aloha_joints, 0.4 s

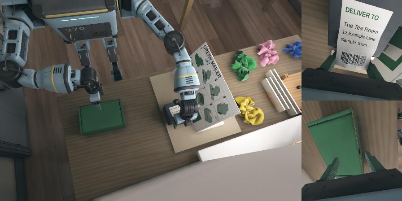R joints 108 15 -95 100 72 -84 -4, 478 -5 122, 21 0 -98, -98 -3 -21, 74. L joints 110 34 -111 40 105 -64 11, 679 425 80, 17 1 -99, -11 99 0, 73. Torso joints 436. Base. Camera 875 134 1095, -34 14 -93, 21 98 7
[1.924, 0.591, -1.939, 0.696, 1.825, -1.119, 0.197, 0.67, 1.889, 0.256, -1.661, 1.744, 1.257, -1.463, -0.078, 0.68, 0.436, 0.000, 0.000, 0.000]

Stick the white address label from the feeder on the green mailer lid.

[1.924, 0.596, -1.940, 0.705, 1.822, -1.116, 0.202, 0.49, 1.889, 0.256, -1.661, 1.744, 1.257, -1.463, -0.078, 0.68, 0.436, 0.000, 0.000, 0.000]
